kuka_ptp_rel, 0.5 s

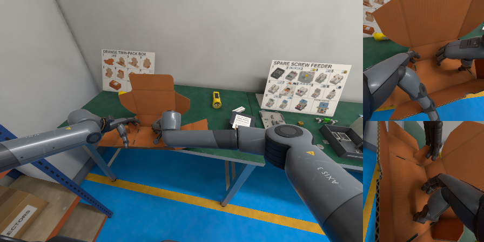R joints 77 17 -89 83 42 -47 44, 576 184 820, 19 -10 -98, 59 81 3, 70, tips 15 3 123, 27 89 125, 6 89 125, -16 90 121. L joints -3 91 -16 124 75 -32 58, 512 304 867, -3 -52 -85, -98 -15 12, 96, tips 17 37 107, 32 -130 106, 6 -129 109, -21 -137 99. Torso joints 594. Base. Head 9 43. Camera 129 11 1354, 72 12 -68, 16 -99 0

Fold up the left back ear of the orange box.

R: PTP_REL {A1 0.02, A2 0.06, A3 0.02, A4 0.11, A5 -0.02, A6 -0.05, A7 0.03}
R: GRIP(68.6)
R: SET_thumb({thumb_x 0.0, thumb_y -1.2, thumb_z -0.2})
R: SET_index({index_x 0.0, index_y 1.3, index_z -0.5})
L: PTP_REL {A1 -5.77, A2 -0.21, A3 1.01, A4 1.68, A5 -10.73, A6 6.80, A7 4.89}
L: GRIP(95.6)
L: SET_middle({middle_x 0.0, middle_y -2.6, middle_z -1.8})
L: SET_ring({ring_x 0.6, ring_y 7.4, ring_z 2.5})
